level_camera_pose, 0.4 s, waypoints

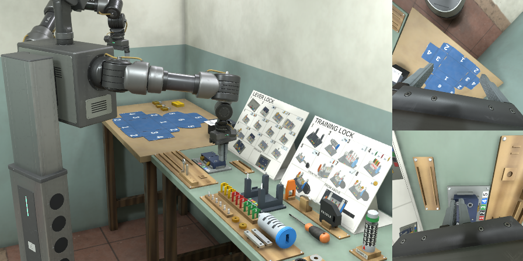R 111 760 1940, 0 100 0, -79 0 -61, 8. L -379 450 2410, 0 100 0, -77 0 64, 110. Base. Camera 1609, 0 31 95, 100 0 0
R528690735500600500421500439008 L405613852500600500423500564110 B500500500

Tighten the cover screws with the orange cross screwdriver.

R528690735500600500403500523000
